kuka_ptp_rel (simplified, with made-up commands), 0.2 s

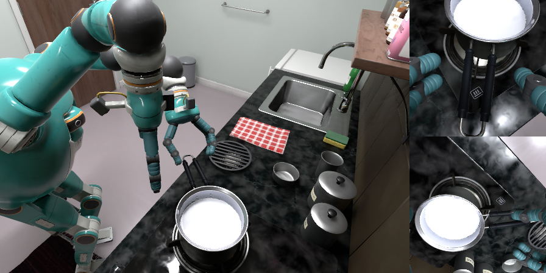R joints 153 19 98 85 50 102 14, 400 -459 351, 0 0 -100, 0 100 0, 126, tips 0 -75 146, 12 74 147, -12 74 147. L joints 133 -3 -71 32 -66 53 -109, 508 -379 257, 14 -72 -67, -98 -18 -2, 72, tips 0 45 146, 12 -44 146, -12 -44 146. Torso joints 423. Camera 392 -801 670, 25 74 -63, 96 -26 7

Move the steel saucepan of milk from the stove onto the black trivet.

R: PTP_REL {A1 0.00, A2 0.08, A3 -0.01, A4 -0.02, A5 0.00, A6 -0.02, A7 -0.05}
L: PTP_REL {A1 -0.47, A2 -4.09, A3 0.83, A4 -5.97, A5 0.39, A6 -0.75, A7 -3.43}
L: GRIP(72.6)
